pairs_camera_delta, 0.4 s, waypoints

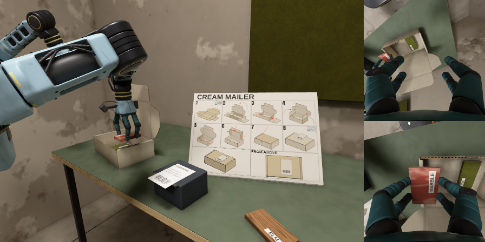R -207 50 808, 4 97 25, -65 -16 74, 49, tips 19 -32 130, 19 33 131, -19 32 131, -19 -33 131. L -436 -180 866, 31 82 49, -36 -38 85, 77, tips 19 47 131, 19 -47 131, -19 -47 131, -19 47 131. Base. Camera 374, -4 -97 -26

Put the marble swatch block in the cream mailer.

R: position x=-33 y=-15 z=+61 rotation rx=+0.8 ry=-0.1 rz=+0.0 grip=-15 thumb thumb_x=+0 thumb_y=+16 thumb_z=-4 index index_x=+0 index_y=-26 index_z=-7 middle middle_x=+0 middle_y=-26 middle_z=-8 ring ring_x=+0 ring_y=+25 ring_z=-7 | L: position x=+0 y=+0 z=+0 rotation rx=-0.1 ry=-0.1 rz=-0.1 grip=+1 index index_x=+0 index_y=-1 index_z=+0 middle middle_x=+0 middle_y=+0 middle_z=+0 | base forward=+0 left=+0 turn_left=+0.0
